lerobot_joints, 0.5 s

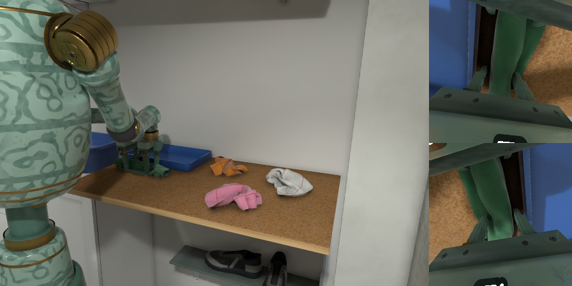R joints 36 -15 -17 56 143 109 77, 505 -42 21, 5 1 -100, 100 0 5, 56. L joints 46 3 -53 59 65 -102 -17, 504 62 18, 5 0 -100, -100 0 -5, 56. Torso joints 459. Base. Camera -486 -799 440, 87 42 -25, 43 -90 1
{"right_j1.pos": 36.3, "right_j2.pos": -14.6, "right_j3.pos": -17.1, "right_j4.pos": 56.1, "right_j5.pos": 142.6, "right_j6.pos": 108.5, "right_j7.pos": 77.2, "right_grip.pos": 51, "left_j1.pos": 46.0, "left_j2.pos": 3.3, "left_j3.pos": -52.9, "left_j4.pos": 59.0, "left_j5.pos": 65.0, "left_j6.pos": -102.3, "left_j7.pos": -17.4, "left_grip.pos": 51, "t1.pos": 458.6, "forward.pos": 0.0, "left.pos": 0.0, "turn_left.pos": 0.0}

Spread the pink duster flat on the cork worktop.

{"right_j1.pos": 38.8, "right_j2.pos": -13.1, "right_j3.pos": -19.8, "right_j4.pos": 61.1, "right_j5.pos": 139.6, "right_j6.pos": 122.4, "right_j7.pos": 71.8, "right_grip.pos": 51, "left_j1.pos": 47.7, "left_j2.pos": 3.9, "left_j3.pos": -49.9, "left_j4.pos": 64.1, "left_j5.pos": 73.1, "left_j6.pos": -114.6, "left_j7.pos": -10.8, "left_grip.pos": 51, "t1.pos": 458.6, "forward.pos": 0.2, "left.pos": 0.0, "turn_left.pos": 0.0}
